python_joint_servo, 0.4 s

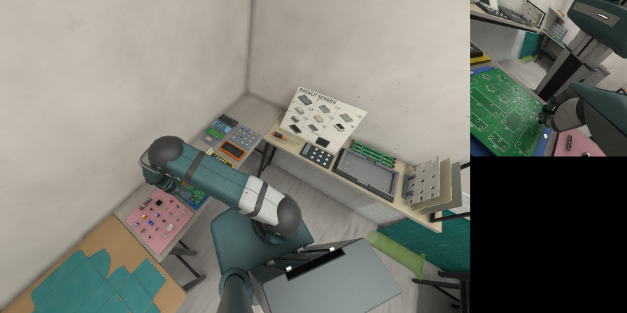R joints -48 64 87 68 -167, 345 285 849, 7 -12 -99, -79 -62 2, 0, tips 16 48 122, 25 51 125, 6 45 122. Torso joints 745. Base. Camera 6 151 1683, 51 -18 -84, -32 -95 0
arm.servo_j([-0.841, 1.117, 1.522, 1.180, -2.918])
arm.gripper.move(0.000)
arm.move_thumb(0.016, 0.048, 0.122)
arm.move_index(0.025, 0.051, 0.125)
arm.move_middle(0.006, 0.045, 0.122)
torso.move(0.745)
base.move(0.000, 0.000, 0.000)

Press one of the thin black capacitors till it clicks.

arm.servo_j([-0.841, 1.115, 1.531, 1.176, -2.919])
arm.gripper.move(0.018)
arm.move_thumb(0.014, 0.029, 0.124)
arm.move_index(0.026, 0.063, 0.126)
arm.move_middle(0.005, 0.062, 0.125)
